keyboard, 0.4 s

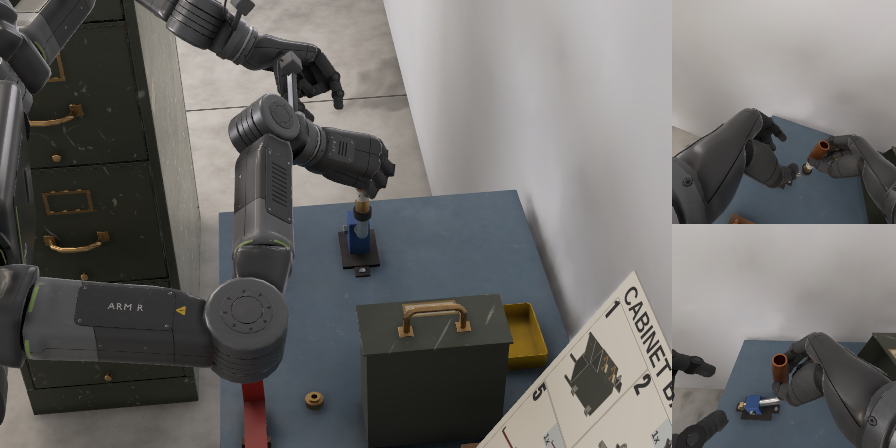R 8 954 1300, 11 80 59, 99 -1 -17, 20, tips 15 29 124, 20 64 125, 4 64 125, -12 59 122, -28 61 110. L -48 895 1366, 45 72 -53, -76 0 -65, 25, tips 15 -19 124, 15 -74 125, 7 -43 74, -10 -40 66, -22 -39 59. Base. Camera 1185, -2 63 77, 100 3 0

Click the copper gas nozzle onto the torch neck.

R> f28 s1 x15 L> x1
